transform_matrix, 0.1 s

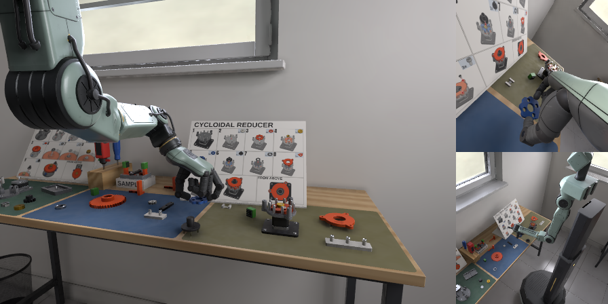R 477 4 829, 1 1 -100, 23 -97 -1, 29, tips 21 22 131, 22 89 131, 8 53 80, -14 49 71. Base. Camera -147 -390 1096, 89 42 -17, 43 -90 -1
matrix: 0.972 0.235 0.009 0.477 0.235 -0.972 0.009 0.004 0.011 -0.007 -1.000 0.829; gripper: 0.029; thumb: 0.021 0.022 0.131; index: 0.022 0.089 0.131; middle: 0.008 0.053 0.080; ring: -0.014 0.049 0.071
base: 0.000 0.000 0.000

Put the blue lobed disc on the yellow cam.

matrix: 0.988 0.154 0.004 0.479 0.154 -0.988 0.004 -0.023 0.005 -0.003 -1.000 0.863; gripper: 0.014; thumb: 0.022 0.029 0.129; index: 0.023 0.083 0.129; middle: 0.008 0.053 0.077; ring: -0.014 0.050 0.069
